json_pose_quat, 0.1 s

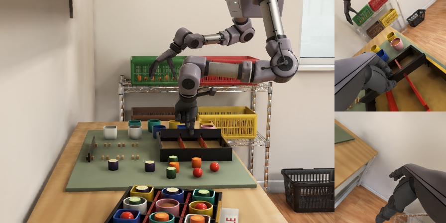R 340 -380 190, 0 0 -100, 100 0 0, 96, tips 15 -12 123, 26 105 124, 5 106 125, -16 106 122, -40 102 103. L 282 290 75, 0 10 -100, 2 99 10, 2, tips 17 -38 124, 21 -55 124, 5 -55 126, -11 -40 66, -27 -38 60. Base. Camera 482 1916 478, -7 -98 -20, -100 7 0
{"right": {"position": [0.340, -0.380, 0.190], "rotation": [0.000, 0.707, 0.707, 0.000], "gripper": 0.096, "thumb": [0.015, -0.012, 0.123], "index": [0.026, 0.105, 0.124], "middle": [0.005, 0.106, 0.125], "ring": [-0.016, 0.106, 0.122], "little": [-0.040, 0.102, 0.103]}, "left": {"position": [0.282, 0.290, 0.075], "rotation": [0.002, -0.010, -0.999, -0.049], "gripper": 0.002, "thumb": [0.017, -0.038, 0.124], "index": [0.021, -0.055, 0.124], "middle": [0.005, -0.055, 0.126], "ring": [-0.011, -0.040, 0.066], "little": [-0.027, -0.038, 0.060]}, "base": [0.000, 0.000, 0.000]}

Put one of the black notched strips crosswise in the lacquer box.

{"left": {"gripper": 0.000, "thumb": [0.018, -0.046, 0.121], "index": [0.021, -0.050, 0.123], "middle": [0.005, -0.050, 0.123]}}
